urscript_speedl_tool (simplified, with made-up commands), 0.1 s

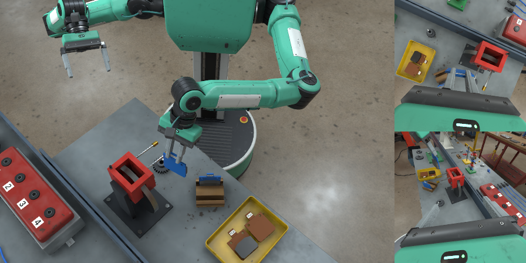R -350 853 821, 27 53 -80, -87 -22 -44, 110. L -70 899 529, -21 93 -32, -86 -1 52, 24. Base. Camera 1228, 0 83 56, 100 0 0

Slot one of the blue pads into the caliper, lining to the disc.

right: speedl(in_tool([0.000, 0.000, 0.000, 0.00, 0.00, 0.00]), a=5)
right: rq_move(0)
left: speedl(in_tool([0.150, 0.166, -0.008, -0.16, -0.05, 0.38]), a=5)
left: rq_move(253)
set_base([0.000, 0.000, 0.00])
